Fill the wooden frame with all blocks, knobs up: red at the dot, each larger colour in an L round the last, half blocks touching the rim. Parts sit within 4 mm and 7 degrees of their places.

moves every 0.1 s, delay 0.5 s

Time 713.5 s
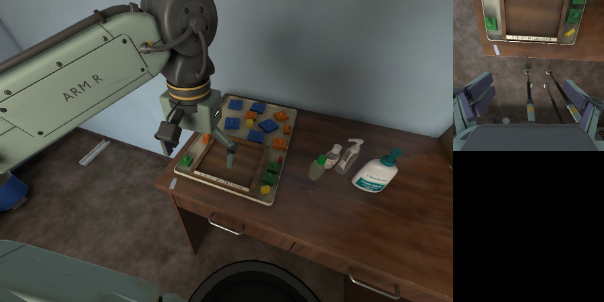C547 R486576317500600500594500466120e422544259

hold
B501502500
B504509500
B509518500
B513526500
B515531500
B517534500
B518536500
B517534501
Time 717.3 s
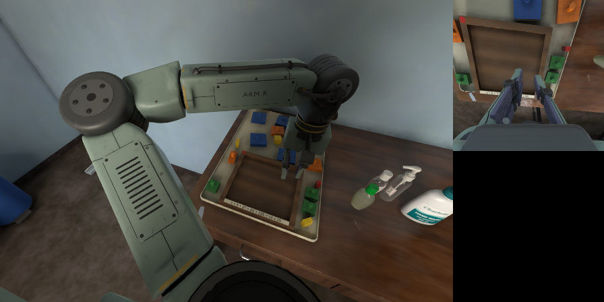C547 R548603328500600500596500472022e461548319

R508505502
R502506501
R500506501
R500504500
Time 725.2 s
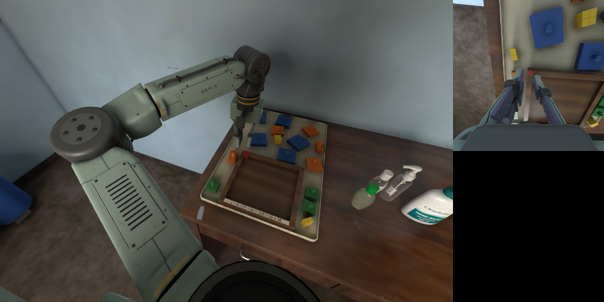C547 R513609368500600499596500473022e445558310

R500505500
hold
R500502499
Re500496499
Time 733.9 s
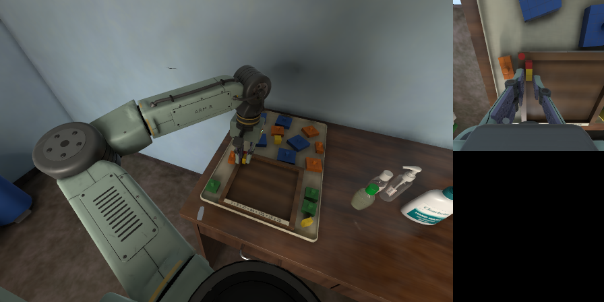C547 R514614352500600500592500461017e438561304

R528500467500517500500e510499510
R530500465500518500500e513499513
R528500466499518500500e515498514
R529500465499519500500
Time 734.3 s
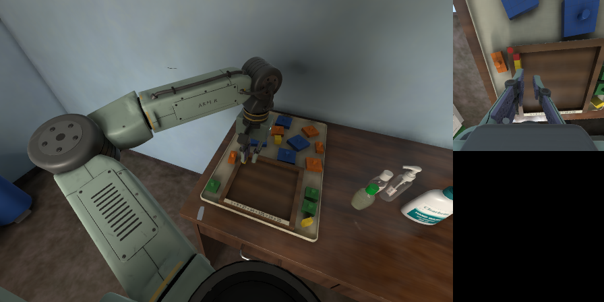C547 R521609345500600500585500448018e440558305

R529500466499518500500
R529501466499517499500
R529501466500518499500e526497518
R526500468500517500500e527494517
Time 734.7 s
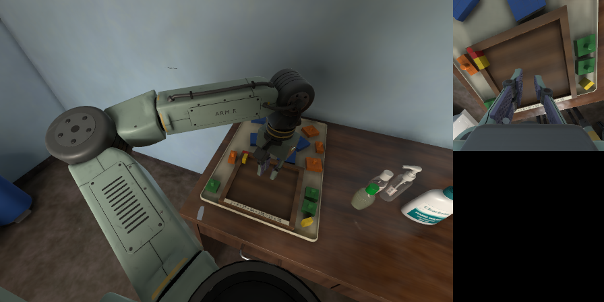C547 R533609330500600501569501427022e445557310

R524500470499515500500e528495516
R519501478499511500500
R513502485500508500500
R507504492500505499500
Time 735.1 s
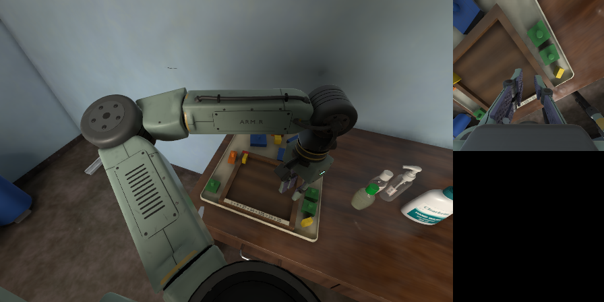C547 R546610314500600501546501411022e456556318

R503505497
R500506500
R500505500
R500503500
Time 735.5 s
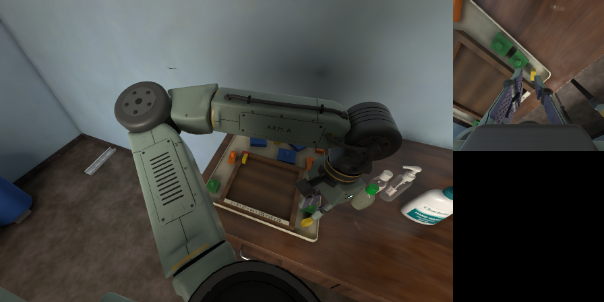C547 R554610304499600501529501404022e467554324

hold
hold
R500508500
R500514500499499500500
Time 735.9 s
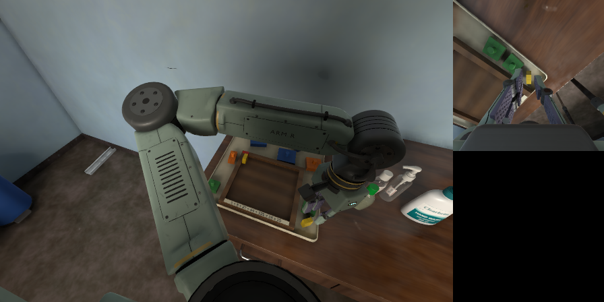C547 R555613303500600501527501404022e467556325

R500514500
R500511500500500500486
R500506500
R500503500
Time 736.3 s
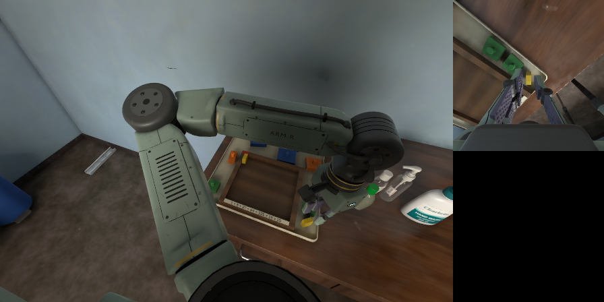C547 R555614303500600501527501404022e467557325

hold
hold
R500494500
R499486502500501500497e498492497
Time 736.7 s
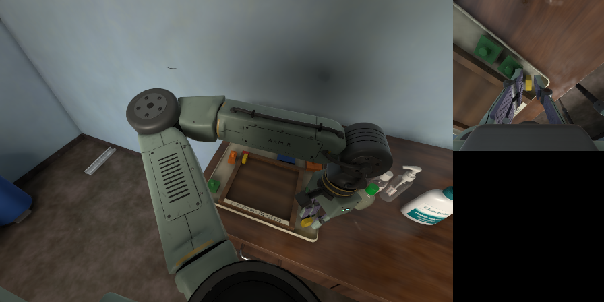C547 R555619303500600500528500404015e467559325

R495477509500503500497e492489493
R490473517500506500497e487494491
R483480528500510500504
R478490537500514500500
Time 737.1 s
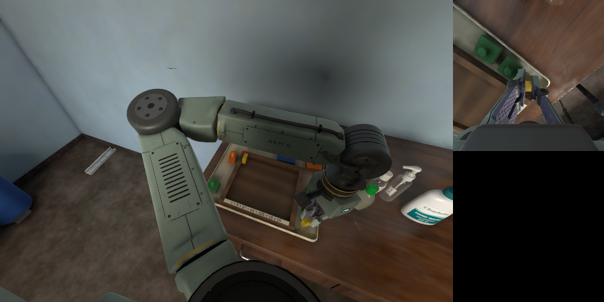C547 R555618303500600500528500404011e467559325

R476496542500516500500
R474499543500516501500e478503486
R474501544501516501500e480493484
R473500544501516500500e483500487
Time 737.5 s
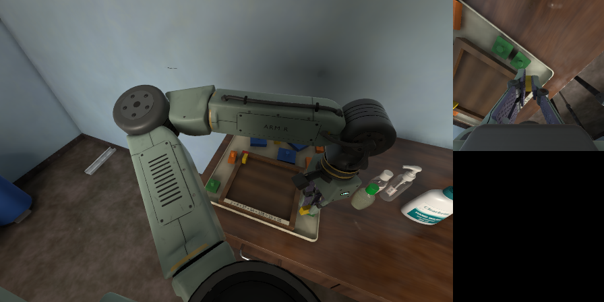C547 R550608311500600500519500402011e461557322

R474500544501516500500e487506491
R474501544501516500500e490495490
R476501540501515500500e493493492
R479500535501513500500e497499497
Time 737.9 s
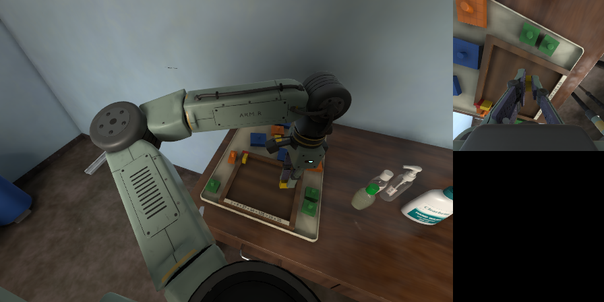C547 R540607329500600499495499400011e451560316

R485501526501510501500
R491502516501506501500
R496501508501503500500
R499501502
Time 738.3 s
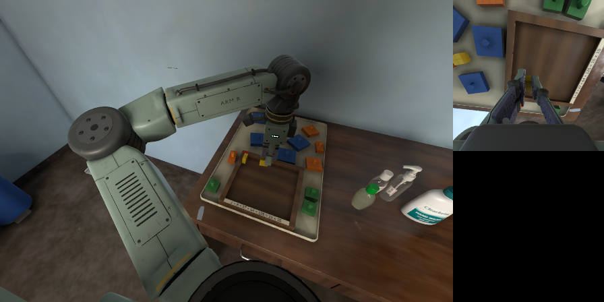C547 R529607348500600499471499404011e447560312

R500501500
hold
hold
hold
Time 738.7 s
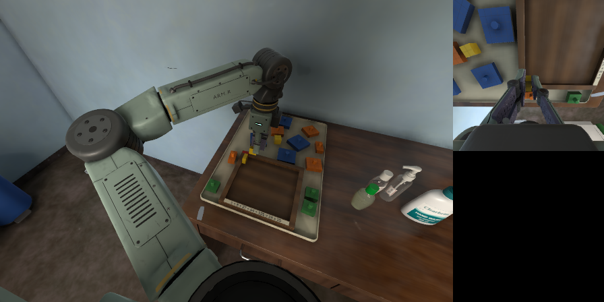C547 R524608356500600500461500408011e446562312

hold
R501508500
R501515500
R500515501
R499511501
R499509501
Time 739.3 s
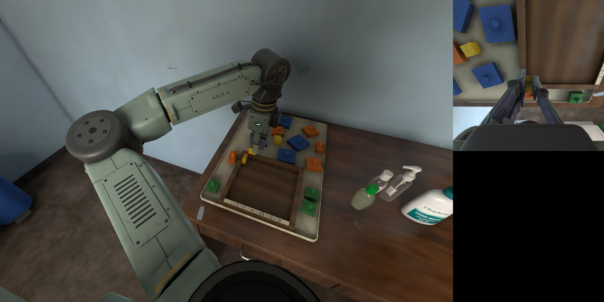C547 R524608356500600500461500408011e446562312

R500507501
R500505501
hold
hold
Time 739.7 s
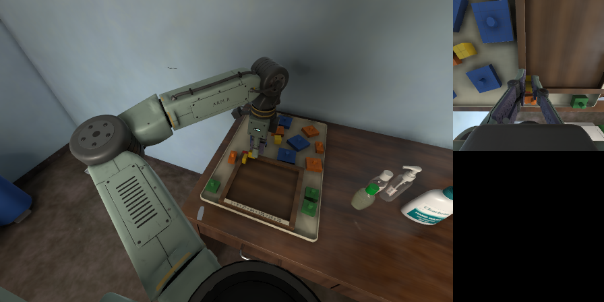C547 R524614356500600500461500408011e446565313

R500501500500500500510
R500501500500500500506
hold
hold
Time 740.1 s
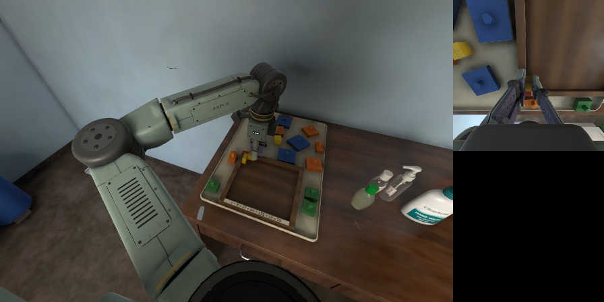C547 R524616357500600500461500408011e446567313

R500498500
R500493500e500494499
R500487501e502491500
R504485504500499500500e506490503
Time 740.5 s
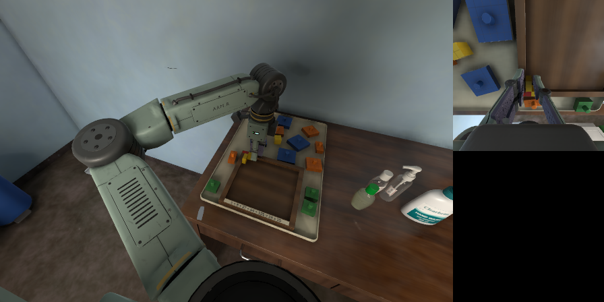C547 R524616357500600500461500408017e446567313

R510487509500497500517
R519492517500493500500
R528497525500490500500
R534500531500488500500e538495525
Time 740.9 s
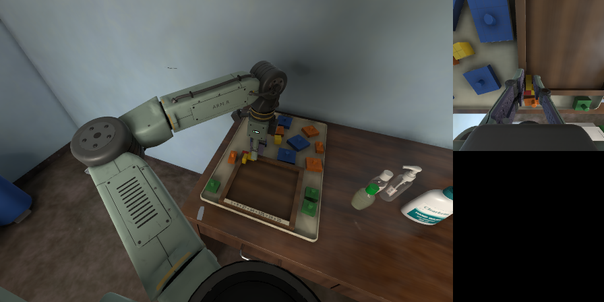C547 R524613357500600500461500408017e446565313

R536501533500488500500e540494523
R534500531501488500500
R530501527501489500500
R522501520501492500500
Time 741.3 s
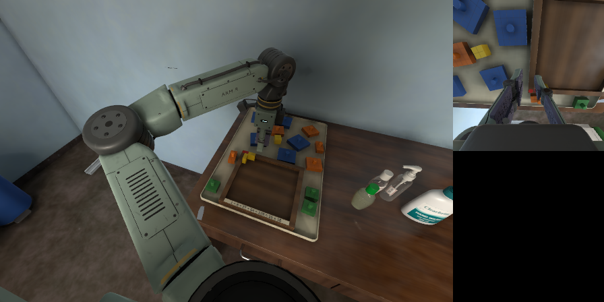C547 R532609364500600500470500405030e455562319

R514502514501495500500
R507504507
R503506503
R501506500
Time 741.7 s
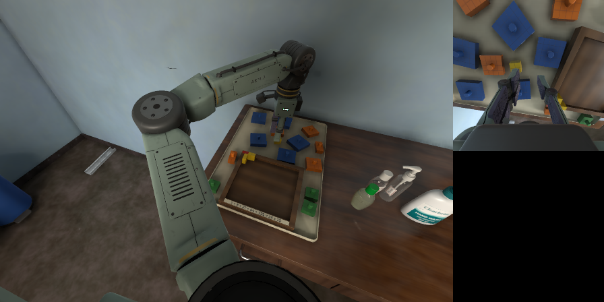C547 R547610377500600499488499401034e472561328

R500505500
hold
R500501500
hold
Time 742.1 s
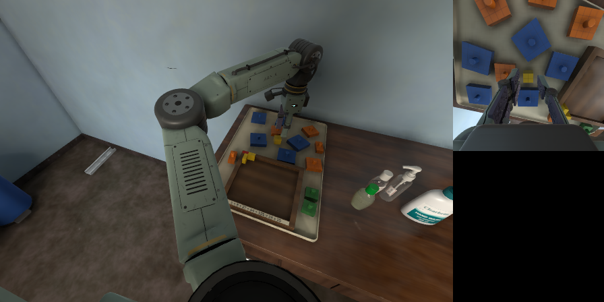C547 R551611381500600499492499400034e478562330

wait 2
R499507500500499500500e498500499
R499514500
R500514500
R500511500500500500484
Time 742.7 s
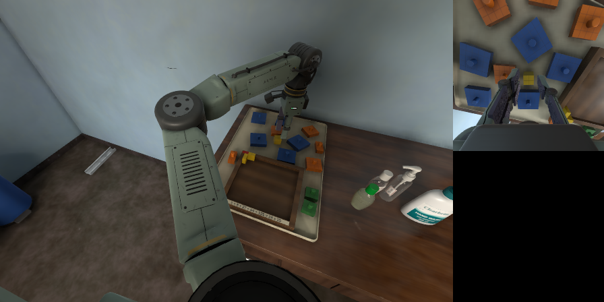C547 R551613381500600500492500400034e477563330

R500507499
R500503500
hold
R500500500
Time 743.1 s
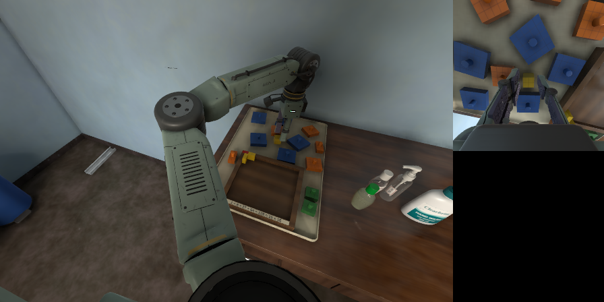C547 R551617381500600500493500400034e477564330

hold
R500500500500500500494
hold
hold
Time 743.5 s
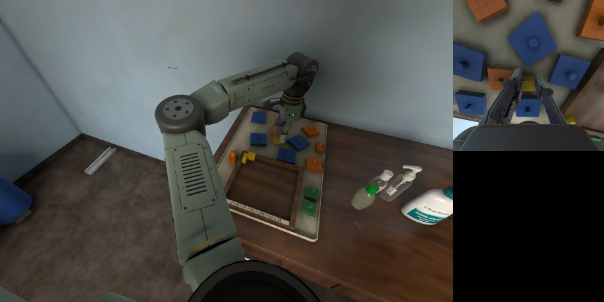C547 R551619381500600500493500400023e477565330

R498493497500501500500
R494485493500502500500
R485478485500504500500e482487491
R478475476500507500500e473485486
R471480468500509500500e464491481
R468489464499510500500e461496478
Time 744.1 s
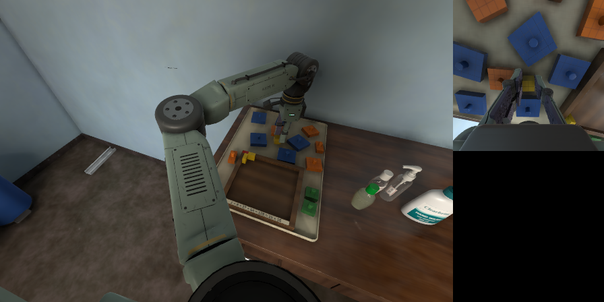C547 R550618380500600500492500400023e476565330

R466496463499511500500e460502476
R467499464498511500500e464504476
R469501466498510500500e466505475
R473501471499509500500e472504477
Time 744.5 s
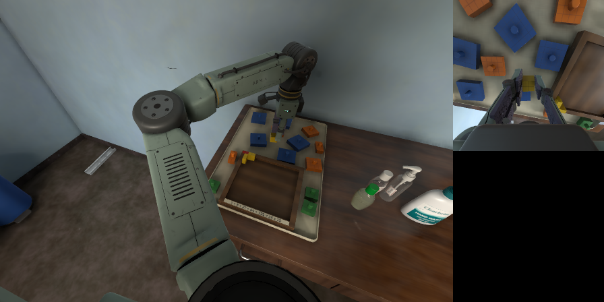C547 R541608371500600501483501401023e464560324

R481501478499506501500
R488501486499504501500
R494502494
hold
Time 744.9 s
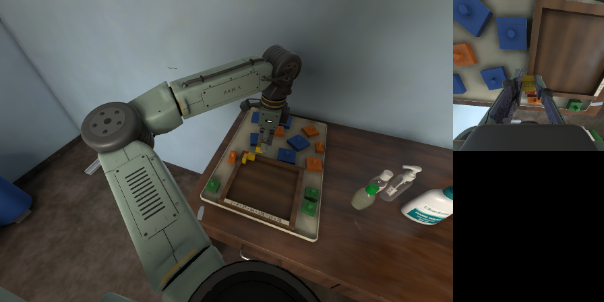C547 R527607355500600501468501405023e448561313

R500501500
hold
hold
hold
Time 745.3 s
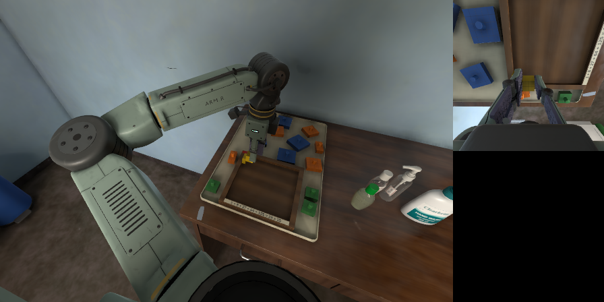C547 R521608349500600500461500408023e442562308

hold
R500508500
R500515500
R500515500
R499511500
R499509500
R499507500500500499500
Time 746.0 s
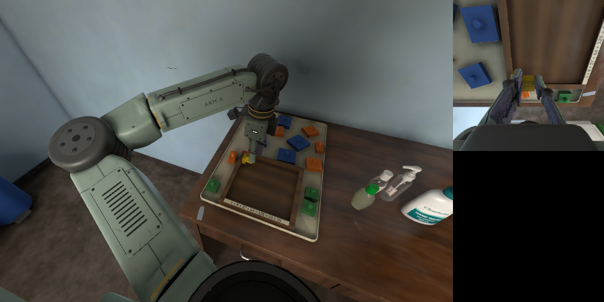C547 R521608349500600500461500408023e442563308

R499504500
R499502500
hold
hold
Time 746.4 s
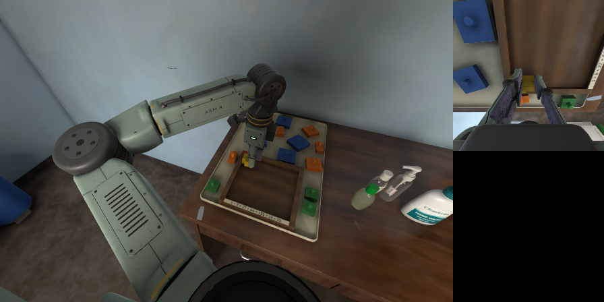C547 R520614349500600500461500408023e441566308

R500501500500500500510
R500501500500500500505
hold
hold
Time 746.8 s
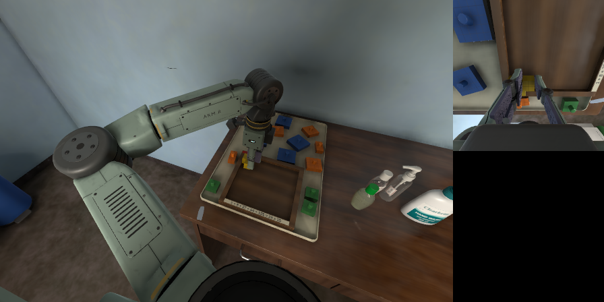C547 R520616349500600500461500408023e440567308

R501496500
R503488499e503490501
R511484494500497500500e507486504
R522486487500493500500e512487509
R534491481500490500495e519487515
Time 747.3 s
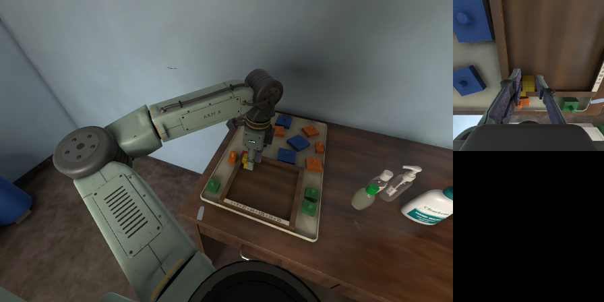C547 R520616349500600500461500408028e440567308

R542496476500487500500e526486519
R546499473500486500500e530487521
R548500472500486500500e533486521
R546500473500486500500e536487520
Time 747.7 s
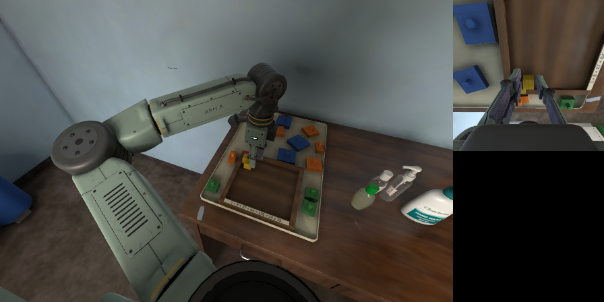C547 R524611347500600500465500406028e443562310

R544501474499486499500e537489518
R536502479500489499500e532491514
R526505485500492499500e524496510
R515506491500495499500e515500506
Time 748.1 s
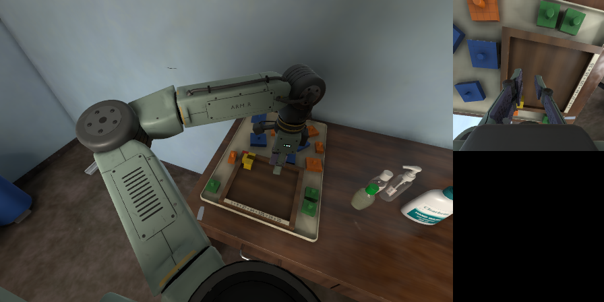C547 R542610336500600500483500401023e456556319

R506506497e504501502
R501504500
R500502500
R500501500
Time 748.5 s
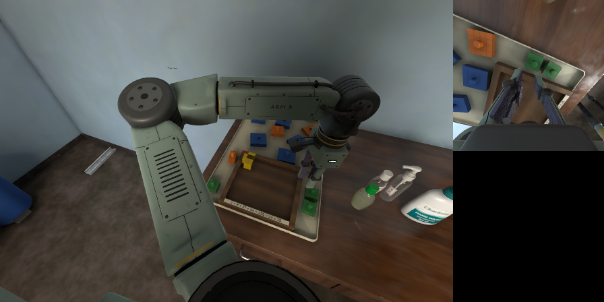C547 R560610325500600501501501400023e471552325

hold
hold
R500507500
R500514500
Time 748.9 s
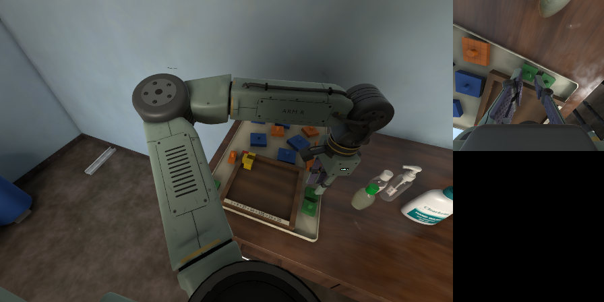C547 R562612324500600500504500400023e472552326

R500515500499500501500
R500511500499500501485
R500506500500500500500
R500503499
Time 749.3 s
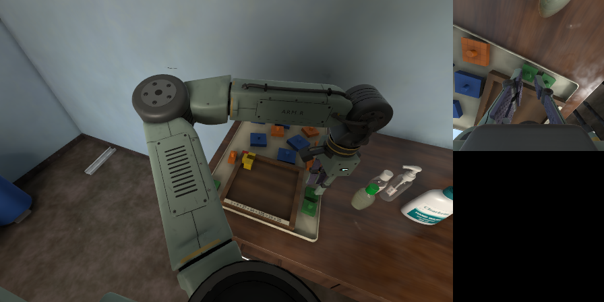C547 R562614324501600500504500400023e472553326

hold
R500500500
hold
R500500500500500500497
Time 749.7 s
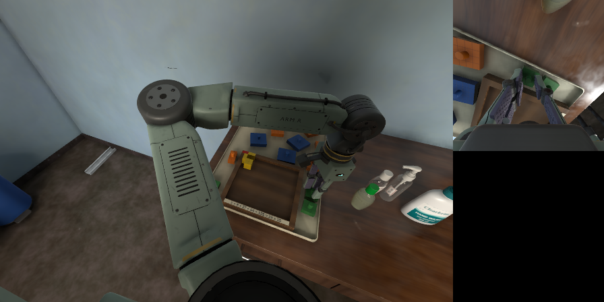C547 R563619324500600500504500400018e472556327

R500500500500500500497
R500500500500500500497
R500500500500500500497
R500500500500500500497
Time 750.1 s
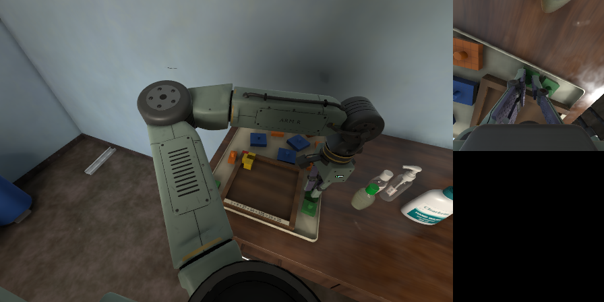C547 R563619324500600500504500400011e472556327

R500500500500500500497
R500499500500500500497
R499492500500500500497
R498484501500498500497
R493477503500494500497e493486493
R488474505500489500497e487483489
R484481506500485500497
R482491507500483500497
R481497508500482500497
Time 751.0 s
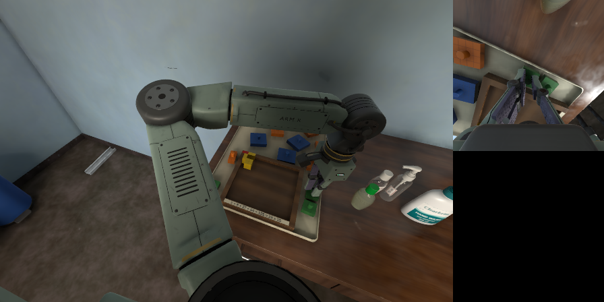C547 R562615324500600500506500400011e472554326

R480499508500482500497
R480500508500481501497e482493487
R480501507500482501497
R480501507500482500500
